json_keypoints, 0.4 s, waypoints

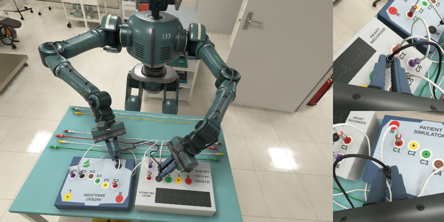R 627 -89 99, 57 31 -76, 47 -88 0, 10. L 680 86 113, 28 -58 -76, -90 -45 1, 11. Base. Camera 981 55 708, -71 4 -71, -3 100 9
{"right": {"points": [559.0, -126.1, 190.7, 620.2, -76.1, 99.2, 634.4, -102.8, 99.1]}, "left": {"points": [645.6, 155.7, 204.0, 666.1, 79.0, 112.8, 693.5, 92.6, 112.6]}, "base": [0.0, 0.0, 0.000]}

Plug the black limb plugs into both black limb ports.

{"right": {"points": [560.8, -124.4, 183.9, 624.3, -79.1, 92.2, 633.9, -97.1, 92.2]}, "left": {"points": [645.5, 152.8, 199.4, 670.9, 78.8, 108.0, 688.8, 87.7, 107.9]}, "base": [-0.6, -0.2, 0.000]}
